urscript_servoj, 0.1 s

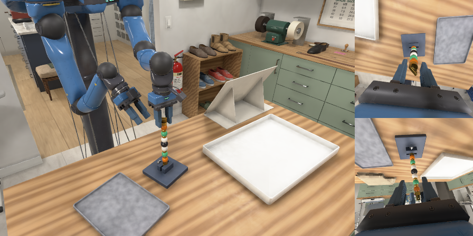R joints -6 9 131 5 -97 -4, 554 -148 242, 67 15 -73, -22 98 0, 42. L joints -31 68 38 0 -105 -160, 650 -128 257, 0 0 -100, -19 -98 0, 35. Torso joints 733. Base. Camera 1186 -654 730, -57 64 -52, 75 67 0
servoj([-0.1057, 0.1621, 2.2848, 0.0786, -1.6988, -0.0722]) # right
rq_move(141) # right
servoj([-0.5427, 1.1786, 0.6586, -0.0013, -1.8389, -2.7928]) # left
rq_move(160) # left
set_torso([0.733])
set_base([0.000, 0.000, 0.0000])

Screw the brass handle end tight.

servoj([-0.5426, 1.1820, 0.6534, -0.0012, -1.8374, -2.7754]) # left
set_base([0.000, 0.000, 0.0004])
